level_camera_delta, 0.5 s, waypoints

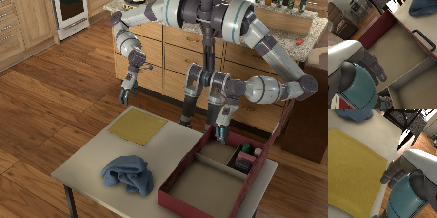R -189 1261 1768, 0 100 1, -53 1 -85, 74, tips 22 10 153, 30 105 155, 6 105 154. L 317 1187 1346, 16 98 -10, 52 0 86, 34, tips 22 -31 153, 29 -85 155, 6 -86 154. Base. Camera 1360, 1 60 80, 100 -1 0

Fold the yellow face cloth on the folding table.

R502510501500500500466t500519500i500483500m500484500 L435497564504500505500t500500501i500500500m500501500 B500500500
